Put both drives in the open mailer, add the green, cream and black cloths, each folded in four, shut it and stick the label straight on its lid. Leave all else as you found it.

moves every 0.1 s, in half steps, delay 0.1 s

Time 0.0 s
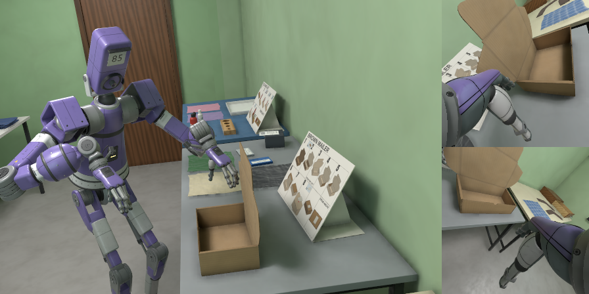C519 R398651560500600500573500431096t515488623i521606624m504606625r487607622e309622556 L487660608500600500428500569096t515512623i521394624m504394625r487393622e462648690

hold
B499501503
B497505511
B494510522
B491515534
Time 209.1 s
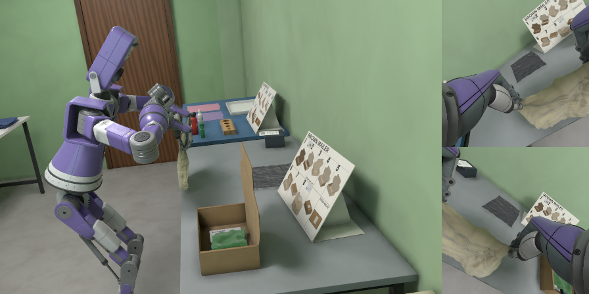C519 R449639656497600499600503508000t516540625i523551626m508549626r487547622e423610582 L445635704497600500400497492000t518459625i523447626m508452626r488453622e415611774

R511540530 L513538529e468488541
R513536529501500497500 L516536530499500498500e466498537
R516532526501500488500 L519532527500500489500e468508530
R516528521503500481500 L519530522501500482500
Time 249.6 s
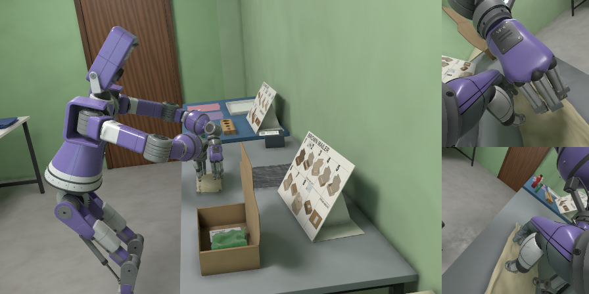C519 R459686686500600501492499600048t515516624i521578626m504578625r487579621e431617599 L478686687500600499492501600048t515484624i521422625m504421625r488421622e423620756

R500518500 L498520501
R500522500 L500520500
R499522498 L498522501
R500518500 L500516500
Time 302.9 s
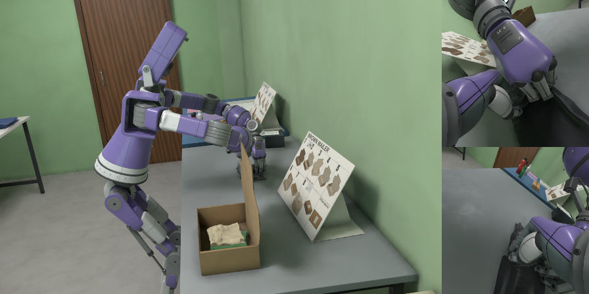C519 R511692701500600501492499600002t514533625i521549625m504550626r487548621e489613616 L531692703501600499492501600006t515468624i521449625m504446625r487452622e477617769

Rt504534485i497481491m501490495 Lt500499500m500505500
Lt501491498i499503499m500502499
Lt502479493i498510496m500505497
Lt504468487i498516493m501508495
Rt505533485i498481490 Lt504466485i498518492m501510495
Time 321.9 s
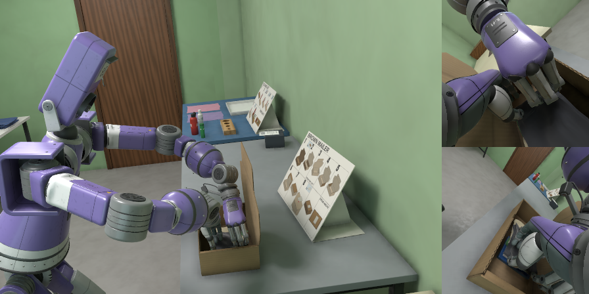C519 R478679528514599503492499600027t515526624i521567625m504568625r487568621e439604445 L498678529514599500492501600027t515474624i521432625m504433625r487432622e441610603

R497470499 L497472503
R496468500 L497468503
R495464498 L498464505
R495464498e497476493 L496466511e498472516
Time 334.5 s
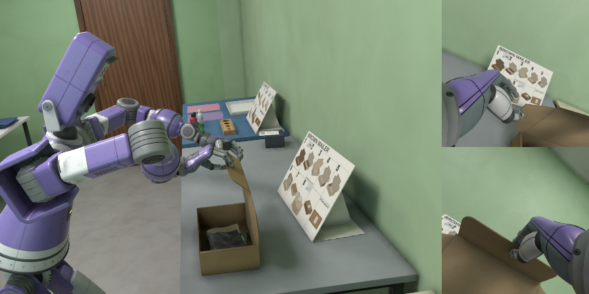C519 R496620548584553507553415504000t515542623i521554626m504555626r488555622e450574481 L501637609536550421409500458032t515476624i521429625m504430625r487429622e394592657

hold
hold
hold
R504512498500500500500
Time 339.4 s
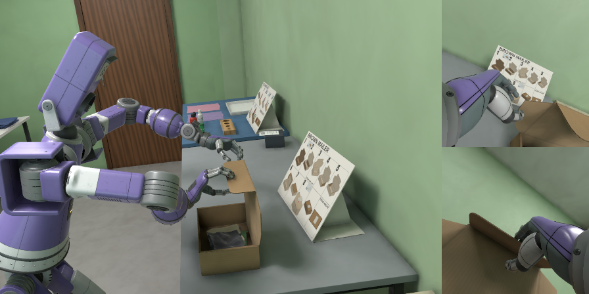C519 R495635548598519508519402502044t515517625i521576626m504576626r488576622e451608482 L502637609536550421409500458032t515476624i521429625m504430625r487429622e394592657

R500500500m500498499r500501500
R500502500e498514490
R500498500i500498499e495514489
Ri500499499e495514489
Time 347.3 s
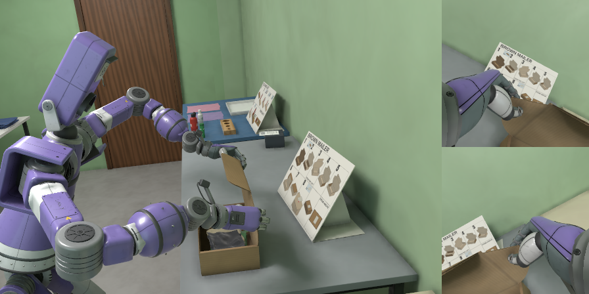C519 R513641501534550580592500460012t515531624i521557626m504559626r488558622e418610424 L506641598547550427416500446015t515469624i521439625m504438625r487441622e407581650

Ri500495500m500494500 Li500505500m500504500
Rt500501500m500497500r500499500 Li500505500m500504500
Rt501510498i499495498m500499499r500499500 Li500505500m500505500
Rt501518495i499491496m500497498r500498499 Li500505500m500505500
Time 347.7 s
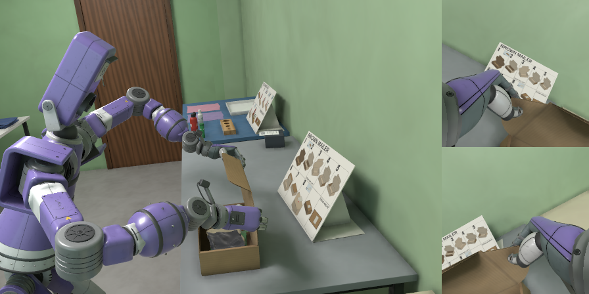C519 R513641501534550580592500460006t515531624i521551626m504552626r488558622e418610424 L506641597547550427416500446010t515469624i521445626m504443625r487442622e407581650

Rt502522492i499489495m500496497r500496498 Lm500505500
Rt502520493i499492496m500495497 Lt501494499i500503499m500500499
Ri499492496m501495497 Lt501486496i499506497m500502498r501502499
Lt502480493i499509495m501504497
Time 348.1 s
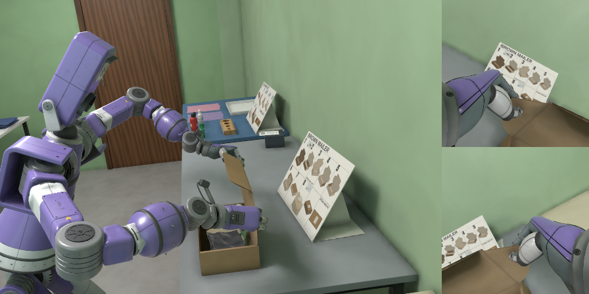C519 R513641501534550580592500461000t515535624i521548624m504552625r487557622e418610424 L506641598547550427416500446005t515469624i521450625m504448625r487442622e407581650

Ri500491496 Lt501488496i500506497m501504498
hold
R499500498 Lt502488496i500507497m500504498r500502499
Lt502485495i499508496m500505497
Lt502484495
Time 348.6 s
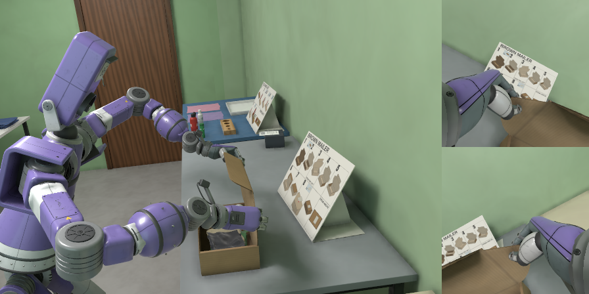C519 R513641501534550580592500461000t515536624i522548624m505552625r487557622e418610424 L506641597547550427416500446000t515464623i522451624m504447625r488442621e407581650

Li498509497m500506498
R499500498502502499500
R497500499504502498500 L498500501497498499500i499510496
R496502500505504498500 L496502500494496496500
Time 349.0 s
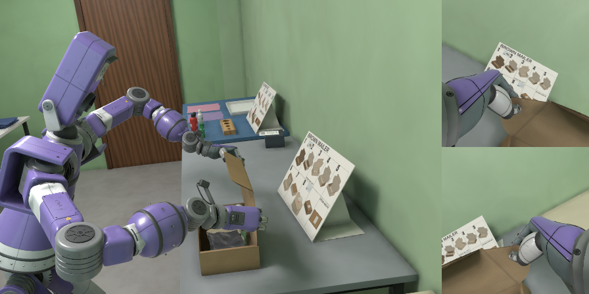C519 R513641501535549580592500460000t515536624i522548624m505552624r487557621e417611424 L506641597547549427416500446000t515464624i520451625m504448625r488442621e407581650

R493502499507506497500 L493502499493494494500
R491502500511508495500 L490502498492492493500
R489502500513508494500 L489502496490492493500
R490502502513508494500 L491502495488492492500
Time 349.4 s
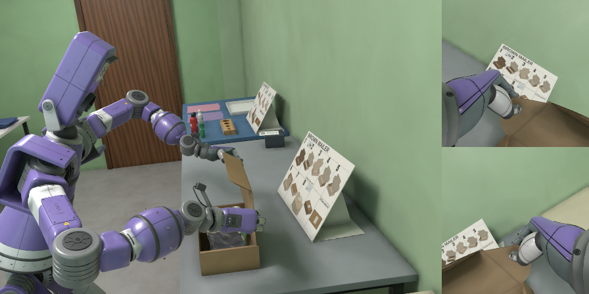C519 R512641501540543581590500456000t515536624i522548624m505552624r487557621e415615424 L505641597553543427419501442000t515464624i522452625m504448625r488442621e405585651

R491502504513508494500 L491502495488492492500
R491502504513508494500 L491502495490492492500
R491502504513506494500 L491502495490492492500
R492502506512506492500 L491502495490492492500e492528506
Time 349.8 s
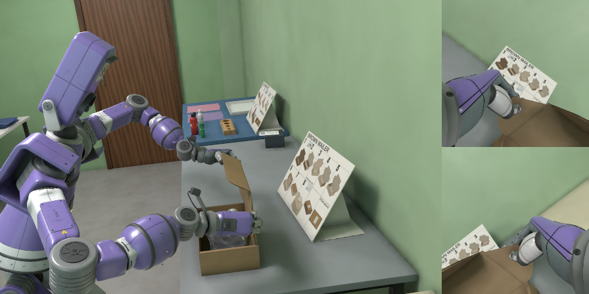C519 R510641501546535582587500451000t515536624i522548624m505552624r487557621e412620424 L503642597558535427422501438000t514464623i522451625m504448625r488442621e404589652

R492502506512508492500 L493502494490492492500t504484494m501505497e492528506
R490500507512508492500t504518493r501496499 L493502494490492492500e498528501
R490500507513508494500e483540512 L492502493490494492500
R491502509513508494500e481546515 L492500493489494490500
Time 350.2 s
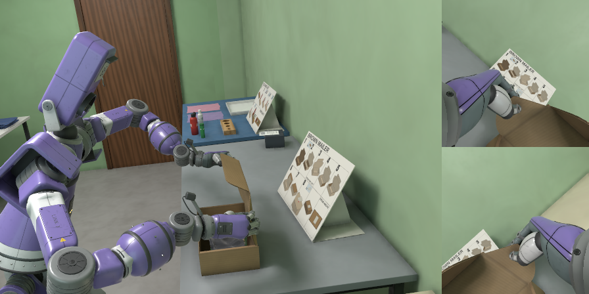C519 R509641501551527582585499447000t514537623i522549625m505552624r487556621e409625425 L502642596564527428425500433000t514463623i522451625m504447625r488442621e403594653

R491502509512508492500t505517494i497489495e480550518 L492500493489492490500
R491502509512506492500e479548521 L491502491489492490500
R491502509512508492500e478550523 L491502489490492492500t506486495i497511495m500506497
R489500509512510492500e479548527 L490500487491492491500
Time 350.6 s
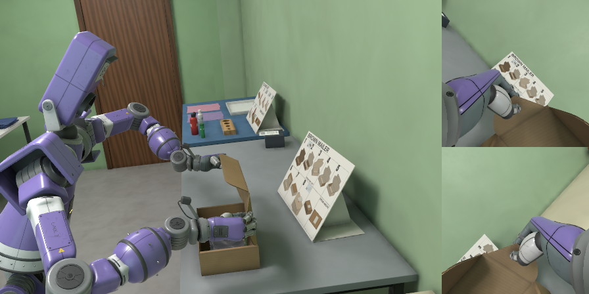C519 R507641502557517580581500442000t513537623i518550625m505552624r488556621e404636429 L500642596570516431430500429000t514462623i521450625m505447625r488443621e403598653

R485502511510510493500e480550529 L490500487492490493500
R484502514508512494500e481550531 L491500484493488494500
R485502516506512495500e482550537 L489500481496486495500
R486500517505512498500e482544539 L489498481496488495500
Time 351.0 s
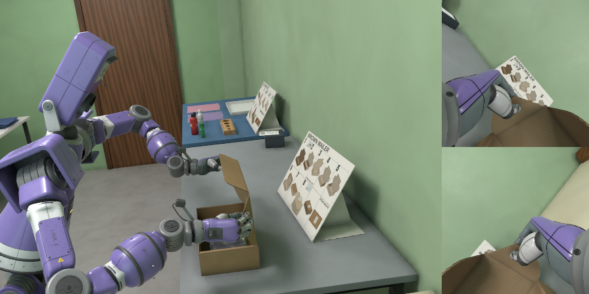C519 R505641503565510575576499435000t513538623i518550625m505552624r488555621e400645434 L498642594577511437436500423000t514462623i518450625m504448624r488443620e405601652

R488500517505510498500e484542538 L489500481496490495500
R490500516505508498500t507516494i502486494e486536533 L493500484496494495500
R492500512e488528527 L495500485498496496500i502513494m500505498
Re493516519
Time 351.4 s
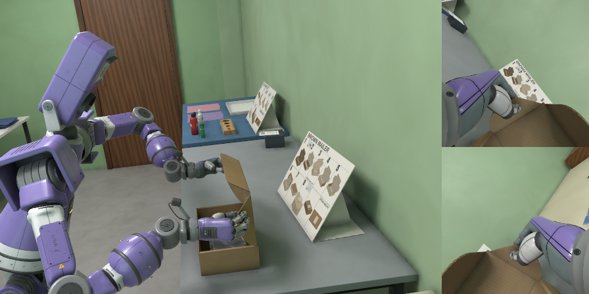C519 R503642504569508572572500430000t514538623i519550625m505552624r488554621e397651439 L497642593580507441441500420000t514462623i518450625m504448624r488444620e407602650

R497500508 L499500492500500500500
hold
hold
L502498495
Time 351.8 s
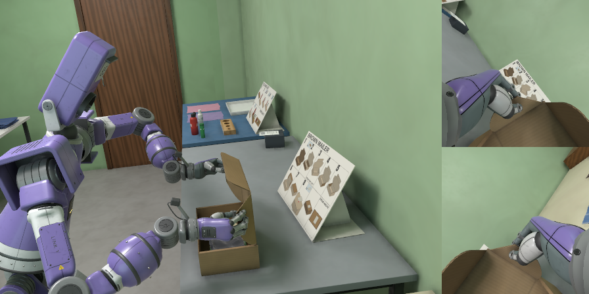C519 R503641504570507571571500430000t516538623i521550625m505552624r488553621e396653441 L496642592581507442441500419000t517463623i525451625m504449624r488444620e408603650

R499498507500500500500
R498498510500502500500 L500498491500500500500
R495498513498504501500t504516494m500497499e499514518 L497498488501496502500
R492500517498506501500e496520526 L494498483502494504500
R489498520497508503500e497524532 L493496479503492503500i494513494
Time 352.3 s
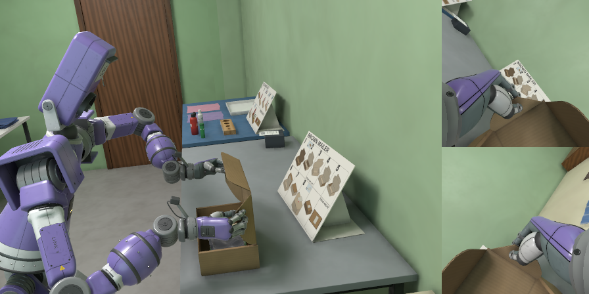C519 R502641505572508569569500427000t516538623i521550625m505552624r488553621e395655444 L496642591582509444444499417000t517463623i525451625m504449624r488444620e409603649

R489498520497510503500 L492496477503490503500
R488500523495512504500 L492498477504488505500
R489498525495512504500 L494498476502488505500
R491496524495512504500 L496498477502488505500i502513495m501503499e524512480
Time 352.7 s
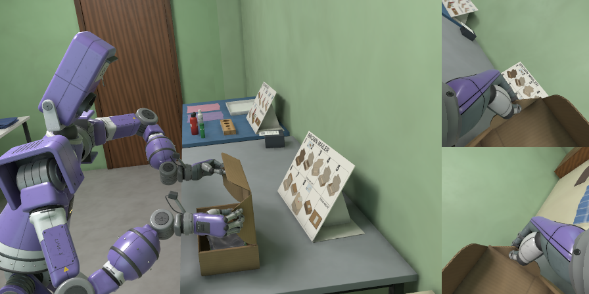C519 R500642508578513561562500421000t516537623i521550625m505552624r488553620e396660450 L494641588587512452451500413000t514463623i517450625m504449624r488444620e413603646

R494496525496510506500 L498500477503488507500e522514481
R495496522495508509500 L498500477505490511500e515520484
R496496521493508510500i499487495m499498500 L498498477505492511500e502536490
R495496524493506510500 L498498477505494511500i502512494e490560492
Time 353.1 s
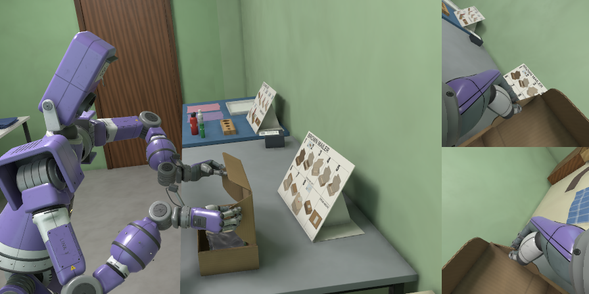C519 R499641510582519554555501416000t516537624i521551626m504551624r488553620e398662457 L494641585590519460459500409000t515463623i518449626m505449625r488444620e415608644

R497496523493506510500 L499498474505494511500e482582489
R498496525493506510500 L500498476506494513500e477594482
R498498525494506511500t501516494 L501498478505494511500t501486495e479590472
R496498526494506511500 L500498480504494509500e483576468
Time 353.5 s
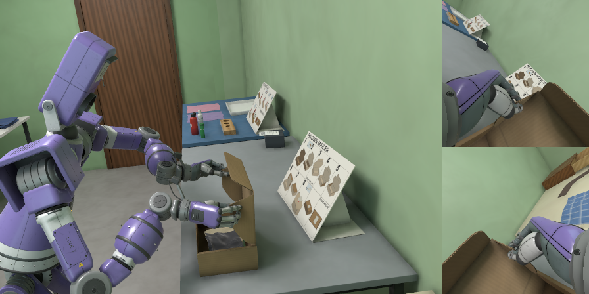C519 R499641513584526548549501413000t518537624i523553626m503552625r488553620e401663461 L494642583590527467465500406000t518463623i523447626m505448625r488444620e412621642

R497498523493504510500 L500498480502496510500e494556468
R496500521493502510500 L501498482502496510500e501540473
R497500519t500515494i497484493 L501498482e504524480
R499500518498498505500 L502500484502502504500e504514485
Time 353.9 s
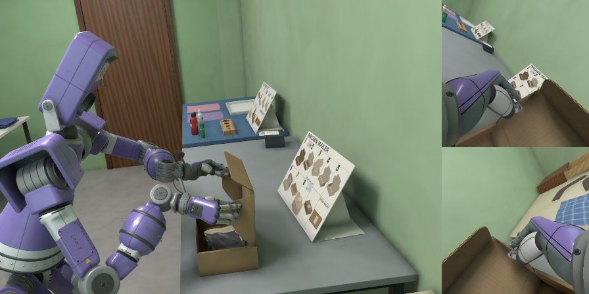C519 R499641514585533541544500410001t518537624i524554627m503552625r488553620e405663468 L494641582591533473472500404001t518463623i523447626m505448625r488444620e410634635

hold
Rt498515495i495483493
Lt499487495i496516493m500505497
hold
R497500512i493482492 L500500489
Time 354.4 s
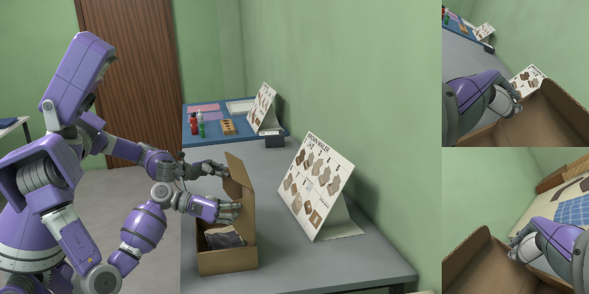C519 R499641515585534540542501409001t519537624i526554627m503552625r488553620e406663469 L494641581591534474473500404001t517463623i521446626m505447625r488444620e410635634

R494500511497494499500 L497504488
R492502510 L492506486503504501500e491514495
R485506511497494497500t496516494i491482492m501499499 L485510487e486522493
R481508511496494495500 L482512484502506499500e484524494
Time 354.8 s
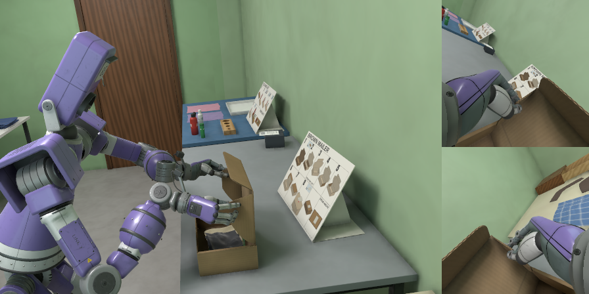C519 R498642514585534540542500409001t520536624i528553626m504551625r488553620e405664469 L493641581591534475473502404002t516463623i519446626m505447625r488444620e410636634

R476512511494494496500 L478516486504506498500e481524497
R475514509493494494500 L476518487505504498500e480522496
R475518509493494494500 L476520487507504497500e478522495
R475520509493496494500 L476522487506504495500e478522495
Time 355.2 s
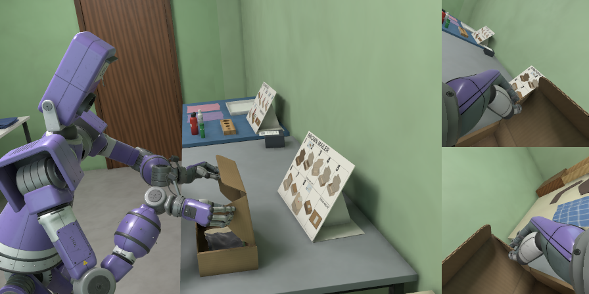C519 R493644514587531539542495410001t516537624i524554627m504552625r488553620e399665466 L488643580592532476473506404001t515463623i519446626m505447625r488444620e405641633

R475524509493496494500 L475526487506502495500
R475524509493496494500 L477526488506502495500
R480522509493496494500 L482524489505502496500
R485520511496496495500i496480491m500500501 L484520490505504498500
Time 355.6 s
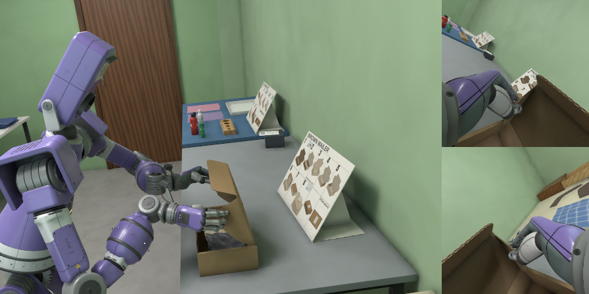C519 R488646514588528537541489410001t516537624i524554627m504551624r488553620e395666464 L484646580594528478474511404001t516463623i519446626m505448624r488444620e402644632

R490518511497496497500t502515494m500497498e491500491 L489518490504504498500
R493516510e497498493 L494514492t501488496m500503498
Rt502515495i500481492e500498496 L497510493501504502500
R499508507
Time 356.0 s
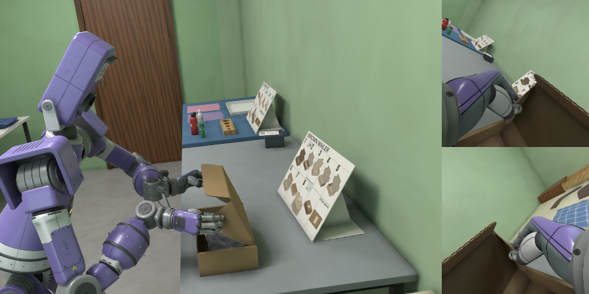C519 R486649514590525536541486410000t516537624i518554626m504551624r488553620e392666462 L481649579594525479475515404001t516463623i519446626m505449624r488444620e400646632

hold
Rt499515495m500498500
R500504509498496501500 L500508491t500488496i500518493m500502500
R498506510 L499510492501502502500
R495510509497498499500 L496512491503502501500t499488496i501520491
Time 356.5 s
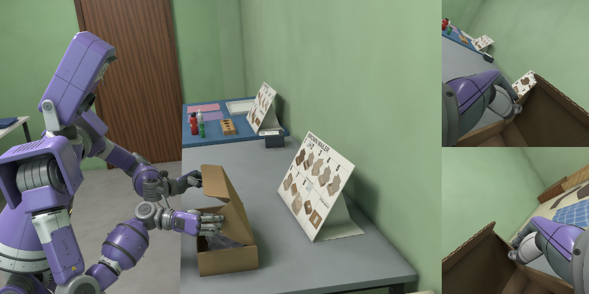C519 R486649514590526536541485410000t517537624i522554627m504550624r488553620e391666462 L481649579594525479475515404001t516463623i516446626m505449624r488444620e400646632

R491516509497498497500 L491516491504502498500
R488520508496498495500 L488522492505502498500i502518492
R484526507494498496500t497514495m500499499 L485524491505502496500t496488496i499516493m500502498
R484528507494500496500 L486524489506500495500
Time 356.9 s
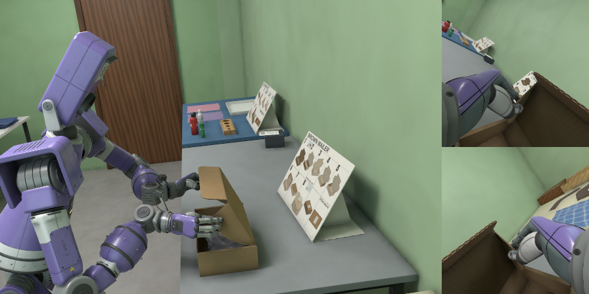C519 R484651514591523534539482410000t518537624i522554627m504550624r488553620e388667462 L479652579595524481477518404000t520464623i524447626m505451624r488444620e398648631

R484530509494500496500 L485524487506500495500
R486530508494500496500 L486526489507500497500
R486532508493500499500 L487528491507500497500
R488532508493502499500 L489528490508500499500
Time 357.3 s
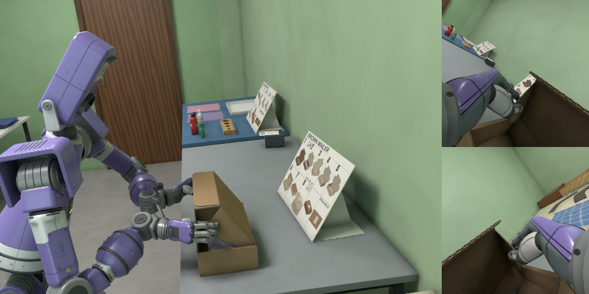C519 R480656513593520531535477409000t517537624i522554627m504549623r488553620e385667462 L475656579597521485480523405000t518464624i523446626m505452622r488444620e396650629

R491532509494502501500e496500502 L491526491506500499500
R495528509494500501500 L496522491504500500500
R497522508 L498518490504500500500
R499518507496498502500 L499514492
